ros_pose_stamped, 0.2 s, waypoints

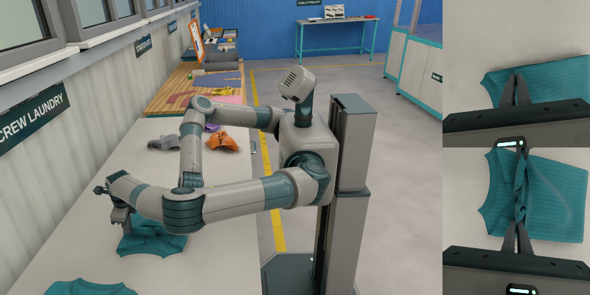R 532 190 850, 33 -24 -91, -8 -97 22, 6. L 721 184 849, 17 -25 -95, -5 -97 24, 7. Base. Camera 281 1071 1632, 7 -89 -46, -100 -4 -6
right_pose: {position: {x: 0.5320, y: 0.1901, z: 0.8498}, orientation: {x: 0.978, y: -0.023, z: 0.171, w: 0.119}}
right_gripper: {position: 0.0064}
left_pose: {position: {x: 0.7211, y: 0.1842, z: 0.8494}, orientation: {x: 0.988, y: -0.014, z: 0.086, w: 0.124}}
left_gripper: {position: 0.0066}
base: {forward: 0.0000, left: 0.0000, turn_left: 0.000}

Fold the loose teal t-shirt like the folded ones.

right_pose: {position: {x: 0.5317, y: 0.1942, z: 0.8434}, orientation: {x: 0.978, y: -0.022, z: 0.172, w: 0.119}}
right_gripper: {position: 0.0069}
left_pose: {position: {x: 0.7213, y: 0.1876, z: 0.8432}, orientation: {x: 0.988, y: -0.014, z: 0.088, w: 0.127}}
left_gripper: {position: 0.0063}
base: {forward: 0.0000, left: 0.0001, turn_left: 0.000}
